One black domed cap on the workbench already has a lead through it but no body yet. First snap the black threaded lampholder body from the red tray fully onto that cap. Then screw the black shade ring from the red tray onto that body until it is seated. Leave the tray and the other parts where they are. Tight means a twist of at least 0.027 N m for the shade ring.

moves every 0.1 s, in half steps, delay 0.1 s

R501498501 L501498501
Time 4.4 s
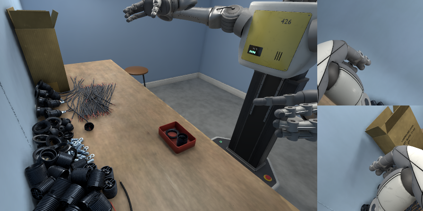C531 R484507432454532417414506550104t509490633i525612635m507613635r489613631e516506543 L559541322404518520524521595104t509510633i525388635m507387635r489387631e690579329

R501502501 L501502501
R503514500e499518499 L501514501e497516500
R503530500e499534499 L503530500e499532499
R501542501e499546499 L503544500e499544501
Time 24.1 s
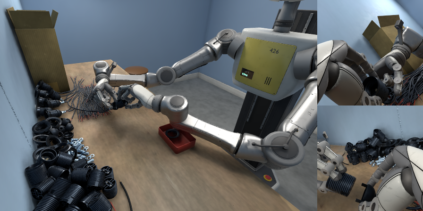C531 R457595407567556452452484414017t515527634i516571635m507548567r489546560e516583471 L470586401426561530555579474031t515473634i526427635m507426635r489453560e598591343

Rt502540483 Lt501471490
R504498499t502540484 L504496499t501471490
Rt502539484 Lt501471491
Rt502539484 Lt501471491
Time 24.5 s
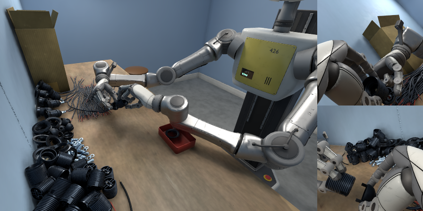C531 R457596407567556452452484414017t515527634i516571635m507548567r489546560e516583471 L471586401426561530555579474031t515473634i526427635m507426635r489453560e598591342

Rt502540483i508460480 Lt501471491
Rt502540483 Lt501471491
Rt502540484 Lt501471490
Rt501539484 L499498501499506501500t501471490
Rt501539484 L493502507496514501500t501471491
Rt501540483 L490504507496516499500t501471491
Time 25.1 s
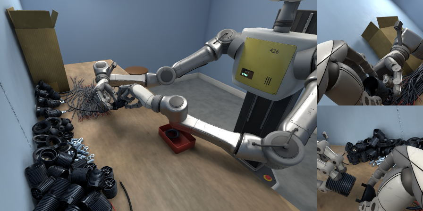C531 R457596407567556452452484414017t515527634i516571635m507548567r489546560e516583471 L470586402427561532554580472031t515473634i526427635m507426635r489453560e598591342

Rt501540483 L492504503500512497500t501471491
Rt501540483 L494504500504506499500t501469489i497516494m500515494
Rt501540484 L496502501t500471491i498515495m500514495
Rt501539484 L497500500t500471491
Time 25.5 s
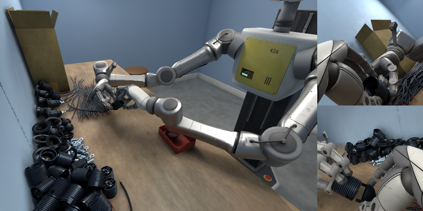C531 R457596407567556452452484414017t515527634i516571635m507548567r489546560e516583471 L468588403430561537552579468031t515473634i526427635m507426635r489453560e595587342

Rt501539483 L499498499t500471491
Rt501540483 L500498497t500471491
Rt501540483 L503498497497498500500t500471491
Rt501539484 L501498499496496501500t501470491
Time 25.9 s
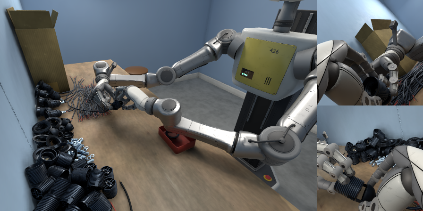C531 R457596407567556452452484414017t515527634i516571635m507548567r489546560e516583471 L467588402430562536552579468031t515474634i526427635m507426635r489453560e594587343

Rt501539484 L501498501496494501500t501470491
Rt501539484 L501500504496492501500t501470491
Rt500539484 L503500506496492504500t501470491
Rt500539484 L501502507496492504500t501470490
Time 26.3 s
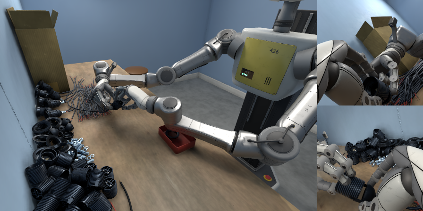C531 R457596407567556452452484414017t515527634i516571635m507548567r489546560e516583471 L467589403428562531553578468031t515474634i526427635m507426635r489453560e594588344

Rt500539484 L500504508494492503500t501470490
Rt500540483 L499502507t501470490
Rt500540483 L501500501499498501500t501470490
Rt500540484 L503498500t501470490
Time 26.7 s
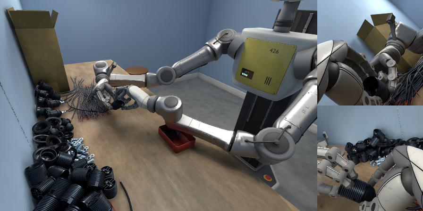C531 R457595407567556452452484414017t515527634i516571635m507548567r489546560e516583471 L466589404425561526553578468031t515473634i526427635m507426635r489453560e595592347

Rt500539484 Lt501470490
R504500499t500539484 Lt501470490
Rt500540484 L499500501t501470490
Rt500540484 L496504504t501470490
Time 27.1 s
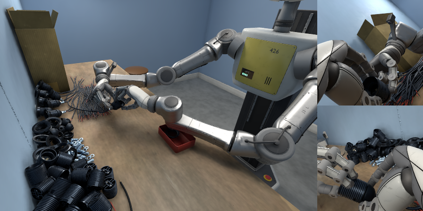C531 R457596407567556452452484414017t515527634i516571635m507548567r489546560e516583471 L466590404425561526553578468031t515474634i526427635m507426635r489453560e595592347

Rt500539484 L493506504t502466488i497517495m499516494
Rt500539484 L492510503t502462486i497519494m499518493
Rt500539484 L490512504t503459483i496520493m499519492
Rt500539484 L487514504t503459483
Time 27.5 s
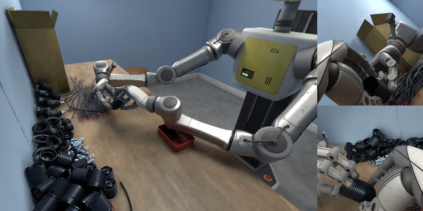C531 R457596408567556452451484414017t515527634i516572635m507548567r489546560e516582472 L465590404425561526553579468030t515474634i526428635m507427635r489453560e594592349

Rt500539484 L486516506t503459483i497520493
Rt505540484i508460481 L484520504t505458483i498519494
Rt504539484 L486520506t505458483
Rt504539484 Lt505458483
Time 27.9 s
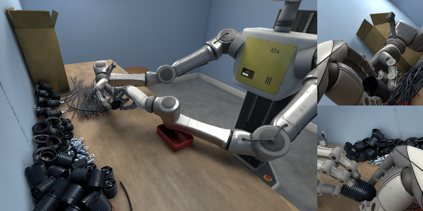C531 R456596408567557451451484414017t515528633i516573635m507548567r489546560e515582472 L464590405425561526553579467030t515474634i526428635m508427634r489453560e593592350

Rt504538484 Lt505458483
R511496491t504538484 Lt505458483
Rt504538484 Lt505458483
Rt504538484 Lt505458483
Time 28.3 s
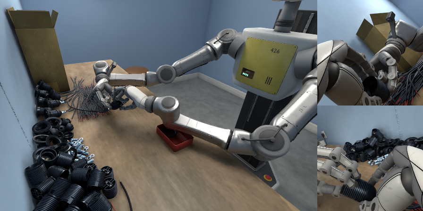C531 R456596408567557451451484414017t515528633i516573635m507548567r489546560e515582472 L464590405425561526553579467030t515474634i526428635m508427634r489453560e593592351

Rt504538484 L490518504t505458483
Rt504538484 L494514503t505458483
Rt504538484 L501508501t505458483
Rt504538484 L507502499t505458483
